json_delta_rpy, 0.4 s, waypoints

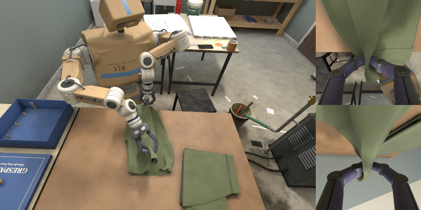R 654 -98 946, 74 19 -64, -9 98 19, 0, tips 0 -8 144, 0 8 143. L 324 28 886, 0 0 -100, -44 -90 0, 0, tips 0 8 143, 0 -8 143. Base. Camera 925 -239 1630, -57 33 -75, 45 89 4

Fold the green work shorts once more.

{"right": {"position": {"x": 6.0, "y": 5.8, "z": -11.3}, "rotation": {"roll": 0.8, "pitch": -1.0, "yaw": 0.5}, "thumb": {"thumb_x": 0.0, "thumb_y": 21.7, "thumb_z": -12.3}, "index": {"index_x": 0.0, "index_y": -30.2, "index_z": -18.4}}, "left": {"position": {"x": 3.4, "y": 4.5, "z": -5.8}, "rotation": {"roll": -5.7, "pitch": 2.8, "yaw": -0.1}, "thumb": {"thumb_x": 0.0, "thumb_y": -20.2, "thumb_z": -11.6}, "index": {"index_x": 0.0, "index_y": 29.5, "index_z": -18.3}}, "base": {"forward": 0.2, "left": 0.1, "turn_left": 0.0}}
